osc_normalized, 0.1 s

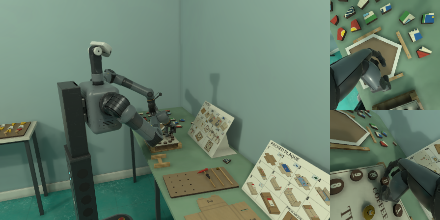R 578 119 40, 1 0 -100, 90 43 1, 14, tips 16 25 107, 26 66 108, 6 45 64, -14 43 57. L 601 355 107, 8 -70 -71, -8 -71 70, 14, tips 17 -25 107, 26 -68 109, 6 -44 74, -13 -40 67. Base. Camera -291 -1381 830, 46 83 -32, 87 -49 -2

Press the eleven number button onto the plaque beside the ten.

[-0.001, -0.001, 0.070, 0.000, 0.000, 0.000, 0.70, 0.000, 0.000, 0.000, 0.000, 0.000, 0.000, 0.000, 0.000, 0.000, 0.000, 0.000, 0.000, 0.000, 0.000, 0.000, 0.000, 0.000, 0.000, 0.71, 0.000, 0.000, 0.000, 0.000, 0.000, 0.000, 0.000, 0.000, 0.000, 0.000, 0.000, 0.000, 0.000, 0.000, 0.000]
